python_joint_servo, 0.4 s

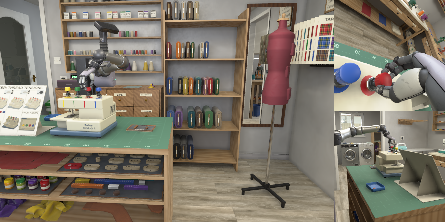R joints 102 30 -101 75 69 -63 22, 198 -695 259, 1 1 -100, -58 -81 -1, 19, tips 12 24 104, 20 56 105, 4 56 105, -9 34 50. Torso joints 793. Base. Camera 723 -1871 388, -8 98 -21, 100 8 0
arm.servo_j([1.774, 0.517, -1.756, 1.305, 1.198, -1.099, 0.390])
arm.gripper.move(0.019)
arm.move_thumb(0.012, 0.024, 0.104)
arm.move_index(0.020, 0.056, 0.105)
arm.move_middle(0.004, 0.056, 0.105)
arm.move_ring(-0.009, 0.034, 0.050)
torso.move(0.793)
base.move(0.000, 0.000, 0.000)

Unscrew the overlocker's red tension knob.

arm.servo_j([2.208, 0.544, -1.646, 1.472, 1.508, -0.921, -0.913])
arm.gripper.move(0.005)
arm.move_thumb(0.013, 0.037, 0.100)
arm.move_index(0.019, 0.049, 0.103)
arm.move_middle(0.005, 0.048, 0.103)
arm.move_ring(-0.009, 0.036, 0.047)
